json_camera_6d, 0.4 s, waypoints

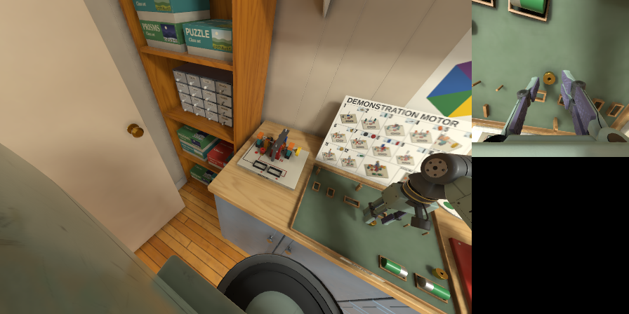R 462 197 512, 0 69 72, -95 -24 22, 40. Base. Camera 562, 0 -69 -72
{"arm": {"position": [0.462, 0.197, 0.512], "rotation": [-0.323, 0.682, -0.656, -0.946, -0.237, 0.220], "gripper": 0.040}, "base": [0.000, 0.000, 0.000]}

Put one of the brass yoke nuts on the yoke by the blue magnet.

{"arm": {"position": [0.464, 0.216, 0.531], "rotation": [-0.324, 0.682, -0.656, -0.946, -0.237, 0.221], "gripper": 0.040}, "base": [0.000, 0.000, 0.000]}
